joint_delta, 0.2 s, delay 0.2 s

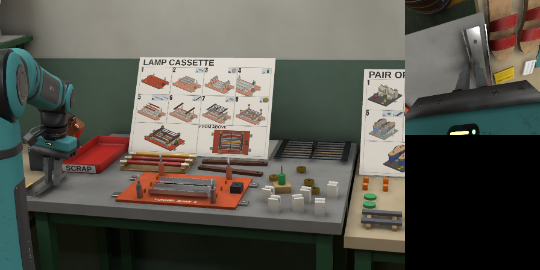R joints -35 -2 111 9 68 16, 511 359 22, -4 14 -99, -27 95 15, 14. Camera -598 -880 598, 79 54 -28, 55 -83 -4

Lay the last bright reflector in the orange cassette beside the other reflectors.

R500501500500501500486
